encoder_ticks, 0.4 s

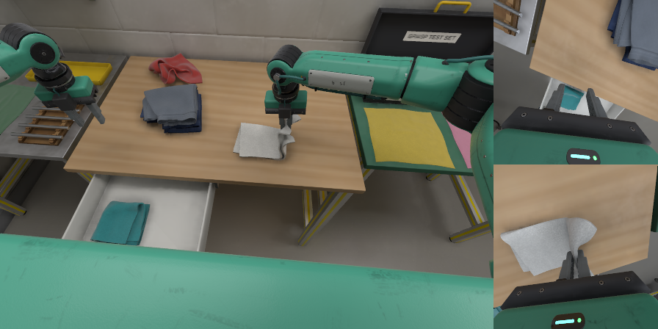R joints 85 19 -100 83 -97 86 -110, 624 -71 894, -2 -15 -99, -8 -99 15, 9. L joints 81 74 -85 103 86 -86 44, 535 474 966, 0 0 -100, 26 -97 0, 44. Torso joints 660. Base. Head 5 57. Camera 125 8 1438, 54 5 -84, 9 -100 0
3011,2265,912,2996,950,3024,801,9,2968,2895,1076,3219,3029,1069,2544,44,660,0,0,2048,2104,2697

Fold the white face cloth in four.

3024,2155,888,2909,953,3097,822,6,2968,2895,1076,3219,3029,1069,2544,44,660,0,0,2048,2104,2697
